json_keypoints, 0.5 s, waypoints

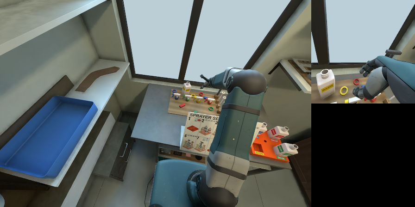R 757 -66 205, 27 33 -91, 80 -60 2, 43, tips 15 18 124, 24 76 125, 6 76 125. Base. Camera 14 187 855, 60 11 -79, 19 -98 0
{"arm": {"points": [724.8, -105.3, 314.3, 731.4, -47.4, 204.7, 782.3, -85.2, 206.2], "thumb": [14.7, 17.9, 124.2], "index": [23.8, 76.1, 125.1], "middle": [6.1, 76.4, 125.3]}, "base": [0.0, 0.0, 0.000]}

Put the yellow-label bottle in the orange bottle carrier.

{"arm": {"points": [799.9, -8.0, 292.6, 807.0, 60.2, 189.1, 860.2, 25.4, 189.3], "thumb": [14.8, 17.7, 124.2], "index": [23.8, 75.7, 125.1], "middle": [6.1, 76.0, 125.3]}}
